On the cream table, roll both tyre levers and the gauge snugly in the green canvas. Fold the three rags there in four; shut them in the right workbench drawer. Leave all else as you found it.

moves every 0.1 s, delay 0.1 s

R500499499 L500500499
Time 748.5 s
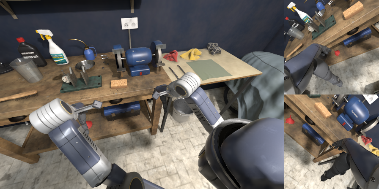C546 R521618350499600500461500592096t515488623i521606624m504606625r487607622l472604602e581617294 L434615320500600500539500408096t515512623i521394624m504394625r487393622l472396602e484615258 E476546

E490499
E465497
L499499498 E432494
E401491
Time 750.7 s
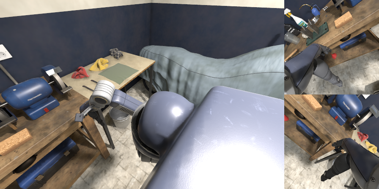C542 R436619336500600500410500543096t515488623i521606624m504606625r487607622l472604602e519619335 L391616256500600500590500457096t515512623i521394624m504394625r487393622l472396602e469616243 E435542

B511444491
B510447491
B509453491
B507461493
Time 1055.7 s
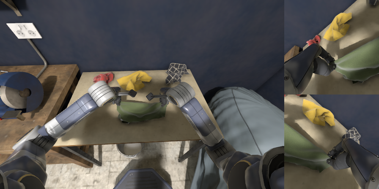C550 R525630342500600500495500600000t516537625i523552626m504552626r487547622l472549609e575626276 L465628343500600499505499400000t515461623i521451625m507453626r488453622l473412610e402609284 E497550

R499511500 L500505507e499498502
R500511501 L500508509
R500510501 L500511511
R500510501 L500512511
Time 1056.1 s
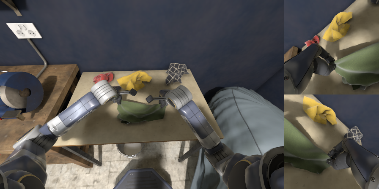C550 R525635343500600500495500600000t516537625i523552626m504552626r487547622l472549609e574628272 L466632348500600499505499400000t515462624i521451625m507453626r488453622l473412610e403608285 E497550

R500510502 L500512511
R500510502 L501512511
R500510501 L501512511
R500509501 L501512509
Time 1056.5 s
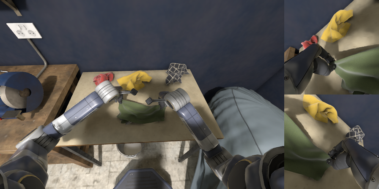C550 R525640344500600500495500600000t516537625i523552626m504552626r487547622l472549609e572629269 L466637352500600499505499400000t516461623i521451625m507453626r488453622l473412610e404610285 E497550

R500508501 L502511507
R500507501 L502510506
R499507501e502499499 L502510506e502499502
R500508502 L502510506
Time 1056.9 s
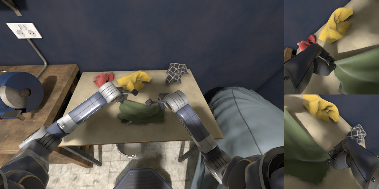C550 R525643345500600500495500600000t516537625i522552626m504552626r487547622l472549609e572630268 L467642356500600499505499400000t515461623i521451625m507453626r488453622l473412610e405610285 E497550

R500507502 L502510506
R500507501 L502510506
R500507501 L502509506
L501505503
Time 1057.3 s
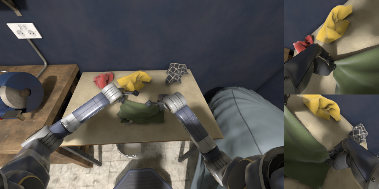C550 R525647346500600500495500600000t516537625i522552626m504552626r487547622l472549609e572631266 L468647359500600499505499400000t516461623i521451625m507453626r488453622l473412610e407611286 E497550

hold
R500500499
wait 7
R500501499t503534484i497481491m501489494 L500500500t503471486i498517492m498508495r500499500
Rt501520491i498493496m500498497r499508501l498507501 Lt502484493i499504498m497498498r500495500l500502500
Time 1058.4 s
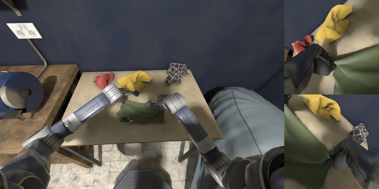C550 R525647346500600500495500600000t516537625i522552626m504552626r487547622l472549609e572631266 L468647359500600499505499400000t516461624i521451625m507453626r488453622l473412610e407611286 E497550

Rt500498498i499511500m499512499r499521502l499517501 Lt500505499i500488500m498484500r498479503l500509501
Rt499484500i500519499m499521500r500520500l500524500 Lt500517501i500481501m499479501r499477501l501512500
Rt499480501i500519499m500517499r501514499l502517499 Lt500521502i500479499m499482500r499484500l500506499
Rt499484501r501508498 Lt500515502m499487500l500502498
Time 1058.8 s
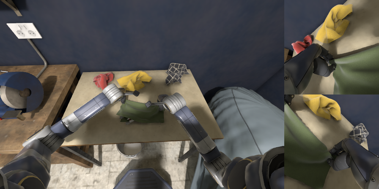C550 R525648346500600500495500600028t515526624i521568625m504570626r487568623l471571610e572631266 L468647359500600499505499400025t515474624i521433626m505434626r487432623l473425611e407611286 E497550

Rt500495500i500504500m500502500r501505499l501504500 Lt500505500i500494499r501495499l499497499
Rl500502500 Li500499500l500501499
hold
Rr500501500
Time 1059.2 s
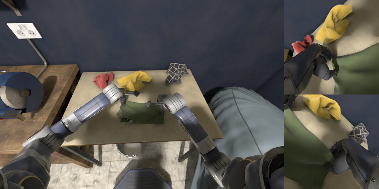C550 R525647346500600500495500600036t515521624i521572625m504572626r488573622l472575609e572631266 L468647359500600499505499400036t515478624i521427625m504428625r488427622l473425609e407611286 E497550

hold
L500500499
R500500499
hold
R501499499 L499498498
R501493499 L498493498
R501487498 L498487497
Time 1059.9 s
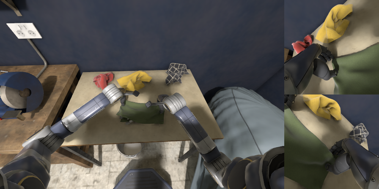C550 R525646346500600500495500600036t515521624i521572625m504572626r488573622l472575609e572631266 L467646359500600499505499400036t515478624i521427625m504427625r488427622l473425609e407611286 E497550

R501484498 L498484497
R502484498 L497485497
R502485497 L498485496
R502487498 L498487497e496493505
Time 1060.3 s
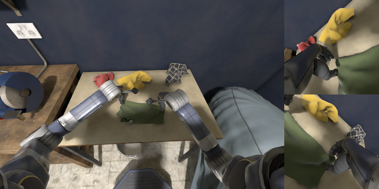C550 R526640345500600500495500600036t515521624i521572625m504572626r488573622l472575609e573629270 L466640358500600499505499400036t515478624i521427625m504427625r488427622l473425609e406609286 E497550

R501492499 L499492498
R500497499
hold
hold
R499500496500492500500l500501500 L500500497500502500500t500501500l500499500
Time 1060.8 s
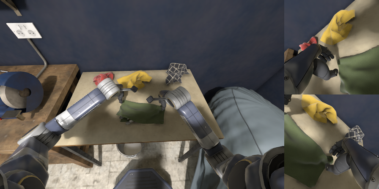C550 R526638345500600500495500600036t515521624i521572625m504572626r488573622l472575609e574628271 L466638357500600499505499400036t515478624i521427625m504427625r488427622l473425609e405608287 E497550

R498500493500484500500 L500500495500504500500
R498500491500482500500 L500500493500504500500
R498500491500482500500e508498492 L499500493501504500500
R498501492500482500500e509497494 L500501494501504500500
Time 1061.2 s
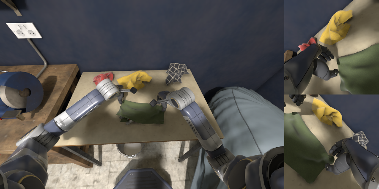C550 R525638342500600500470500595036t515521624i521572625m504572626r488573622l472576609e576629268 L466638355500600500499500400037t515479624i521427625m504427625r488427622l473425609e403609285 E497550

R498501492500482500500 L500501494500504500500
R498501492500482500500 L500500493500504500500
R498500492500481500500 L500500493500504500500
R499500492500481501500 L499501494500504500500
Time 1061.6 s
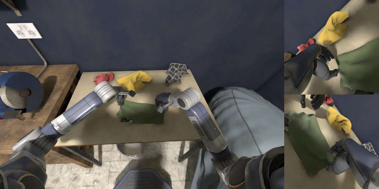C550 R524639339500600500448500585036t515521624i521572625m504572626r488573622l472576609e579628266 L466639353500600500494500400037t515479624i521427625m504427625r488427622l473425609e402609283 E497550

R499500492499482501500 L500500494500504500500
R498500492499482500500 L500500494500505500500
R498500492500482500500 L499500494500504500500
R498500492500482500500 L499500493500504500500
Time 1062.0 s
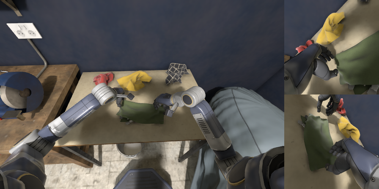C550 R523639336500600500424500565036t515521624i521572625m504572626r488573622l472576609e582626266 L465639351500600500487500401037t515479624i521427625m504427625r488427622l473425609e400610280 E497550

R498500491500482500500e510493506 L500500493500504500500
R498500492500482500500 L500500494500504500500
R498501492500482500500 L500501494500504500500
R498500492500482500500 L500501494500504500500
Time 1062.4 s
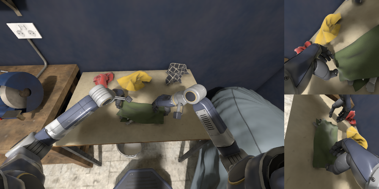C550 R522639333500600500409500541036t515521624i521572625m504572626r488573622l472576609e586623269 L465640348500600500481500402037t515479624i521427625m504427625r488427622l473425609e398610278 E497550

R498500492500482500500 L500500493500504500500
R498500492500482500500 L500500493500505500500
R498500492499482500500 L499500494500504500500
R498500492499482500500 L499500494500504500500
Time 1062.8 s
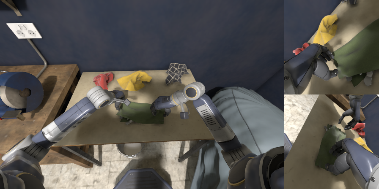C550 R521639329500600500401500515036t515521624i521572625m504572626r488573622l472576609e587620273 L465640346500600500474500403037t515479624i521427625m504427625r488427622l473425609e397611276 E497550

R499500492500483500500 L500500494500504500500
R499500495500490501500 L500500496
hold
R500500499500500500500
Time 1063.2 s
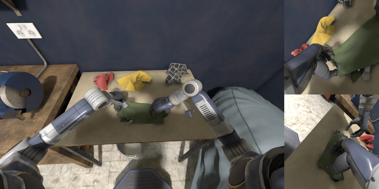C550 R521639328500600500400500498036t515521624i521572625m504572626r488573622l472576609e588619275 L465640344500600500471500404037t515479624i521427625m504427625r488427622l473425609e396611275 E497550

hold
R500501499 L500500499500501500500
R499506499 L500505500500504500500
R498511498e500501497 L500510501500508500500e495497496
R498513498e499502496 L500512501500509499500e494497496
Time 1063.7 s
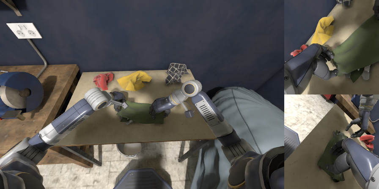C550 R520642328500600500400500499036t515521624i521572625m504572626r488573622l472576609e588620274 L465642345500600500467500406037t515479624i521427625m504427625r488427622l473425609e395610274 E497550

R498513498 L499511501500508499500
R499510499 L500509500500505500500
R500507499 L500507499
R500506499 L501506498
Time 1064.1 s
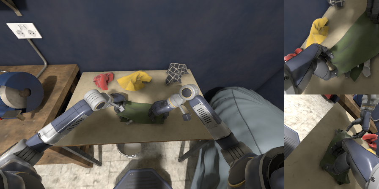C550 R520647327500600500400500499036t515521624i521572625m504572626r488573622l472576609e587621272 L465646345500600500458500409037t515479624i521427625m504427625r488427622l473425609e395611272 E497550

R500506499 L500506499
R500506499 L500506500
R500506499 L500505499
L500503499
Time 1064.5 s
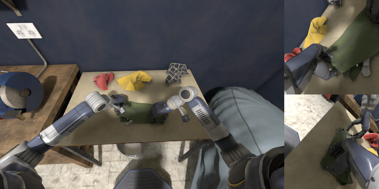C550 R519649327500600500400500499036t515521624i521572625m504572625r488573622l472576609e586622271 L465649345500600500458500409037t515479624i521427625m504427625r488427622l473425609e395612271 E497550

Ri500501500m500501500
hold
Rt500499500m500501500
L500501499m500499500
hold
Rt500503501i500497501m500497501r500496500l500496500 Lt500497500i500503500m500504500r500504500l500504500
Rt500504500i500496500m500496500r500495500l500495500 Lt500496500i500504500r500505500l500505500
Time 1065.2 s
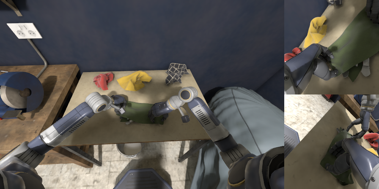C550 R519650327500600500400500499036t515521624i521572625m504572625r488573622l472575609e586622271 L465650346500600500458500409037t515479624i521427625m504427625r488427622l473425609e395612271 E497550

Ri500496500m500495500r500495500l500495500 L500502499m500505500r500505500l500505500
R501501500t500506500i500494500m500495500r500495500l500495500 Lt500497500i500504500m500505500r500505500l500505500
Rm500495500r500495500l500495500 Lt500497500i500504500r500505500l500505500
R500501499i500495500m500495500r500495500l501495500 L500503499i500504500m500504500r500505500l500505500
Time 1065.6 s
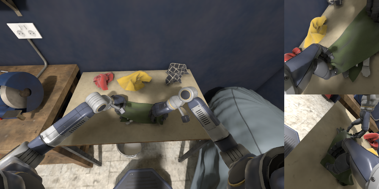C550 R520649328500600500400500499026t515526624i521567626m504567625r488567622l472569609e586622271 L465650346500600500458501409028t516475624i521431625m504434625r488434622l472431609e395612271 E497550

Rt500505500i500494500m500495500r500495500l501494500 Lt499497500i500504500m500505500r500505500l500505500
Rt500505500i500494500m500495500r500495500l500495500 Lt499497500i500504500r500505500l500505500
Rt501506500i500494500m500495500r500495500l500495500 Lt499496500i500504500m500505500r500505500l500505500
Rt500506500i500493500m500495500r500495500l500495500 L499502498t500496500i500504500m500505500r500505500l500505500
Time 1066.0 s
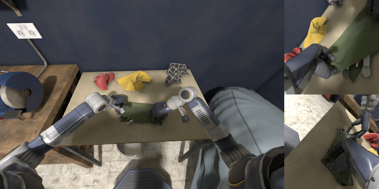C550 R519649327500600500400500499014t515531625i521561626m504560625r488560622l472561609e586622271 L465650346500600501458501409019t515471624i521436625m504439625r488441622l472438609e395612271 E497550

Rt500506500i500493500m500495500r500495500l500495500 Lt500496500i500504500r500505500l500505500
Rt500506500i500492499m500495500r500495500l500495500 L500503499t500496500i500504500m500505500r500505500l500505500
Rt500506500i500492499m500495500r500495500l500495500 L500503499t500496500i500504500m500505500r500505500l500505500
Rt500506500i500492499m500494500r500495500l500495500 Lt499496500i500504500m500505500r500505500l501506500
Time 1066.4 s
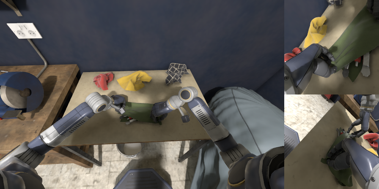C550 R519649327499600500400499499004t515536625i521556626m504555626r488554622l472556609e586622271 L466650346500600501458501409011t516467624i521440625m504444625r488446622l472444609e395612271 E497550

Rt500507500i500497499m500494500r500495500l500494500 Lt499496500i500504500m500505500r500506500l501506500
R501501500m500493499r500495500 L499502499t499495500i500505500m500505500
Rt501510497i499493498m500497498 Lt499494500i500505500m500505500
Rt502515495i499491497m501495497 L499503499t499493500i500506500m500505500
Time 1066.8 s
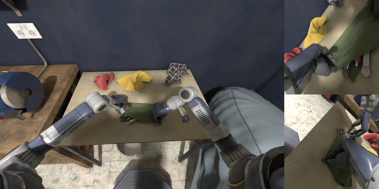C550 R519649328499600500400499499000t514537626i521552626m503551627r488548622l472550609e586622272 L466649346500600500458500409004t516465625i521444626m504449626r488452622l473450609e395612272 E497550

Rt502519494i499489496m501495497 Lt499497499i500506499m500503499
L499503499i500507499m500501499
Lt500492498i500504499m501503498
Lt500487497i500504498m501504498
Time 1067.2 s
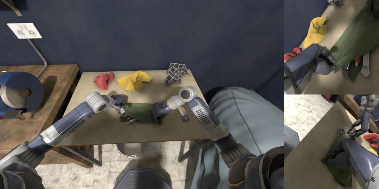C550 R519649328499600500400499499000t514538626i521552626m504552627r488547622l472549609e586622272 L466649346500600500458500409002t516466625i521449626m504450626r488453622l473451609e395612272 E497550

Lt501483496i499505498m501505498
Lt501483495i499506498m500506498
hold
Li500508497
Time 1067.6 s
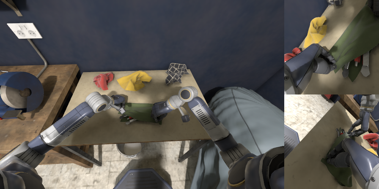C550 R519649328499600500400499499000t514538626i521552626m504552627r488547622l472549609e586622272 L466649346500600500458500409000t515462625i521447626m504450626r488453622l473451609e395612272 E497550

L499502499500500500500t501484495
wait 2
L499503499
Lm501506497
R501501499
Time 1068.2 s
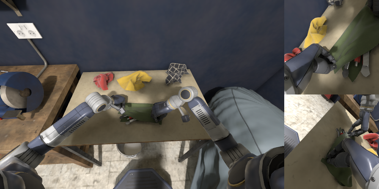C550 R519649328499600501400499499000t514539626i521552626m504552627r488547622l472549609e586622272 L465649345500600500458501409000t516462625i522447626m504450626r488453622l473451609e395612271 E497550

hold
R501502499
hold
L499502499
hold
hold
L500503499
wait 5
R502500500t503522492i499486495m500493497 L499501500t501479492i498511495m500508496
R502498500t504527489i498483493m500491495 L499499500t502475490i498513495m500509496
R502497500 L499497500
R502496500i496487494 L499494500t502475490
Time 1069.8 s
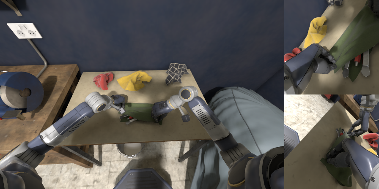C550 R520648328499600500400499499000t513541625i525547625m503551626r488547622l472549609e586622272 L465649345500600500458500409000t516461625i521447626m503450627r488453622l473451609e395612271 E497550

R502492502i495491496m502492496 L499491502i499514494
R501488504 L500488504t502474489
R501487505 L500487506
R501488505 L500487505t502476490
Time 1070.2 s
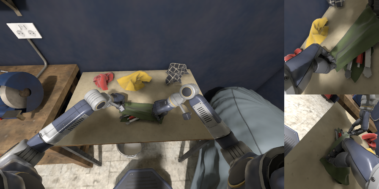C550 R520644329500600500400500499000t513542625i524545624m504551626r488547622l472549609e587620275 L465645347500600500458500409000t515459625i521446627m503456624r488453622l473451609e395610274 E497550

R500492502 L501492502m501503498
hold
hold
hold
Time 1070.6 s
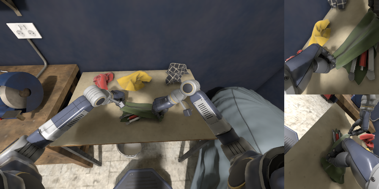C550 R520642330500600500400500499000t513542625i524545624m504552626r488547622l472549609e587619276 L466642348500600500458500409000t515458624i521445627m504456624r488453622l473451609e395609276 E497550

hold
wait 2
R501492506 L500495504
R501485513 L500491508
R500482516 L500490510
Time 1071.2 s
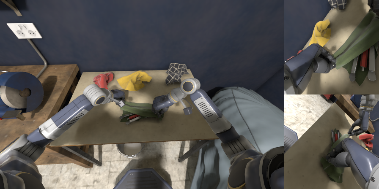C550 R520639333500600500400500499000t513542625i524545624m504552626r488547622l472549609e588616280 L466640350500600500458500409000t515458624i521445627m504455624r488453622l473451609e395608278 E497550

R500483515 L500490510
R500483515 L500489509
R500483515 L500490509
R501486517 L500492512e501490512
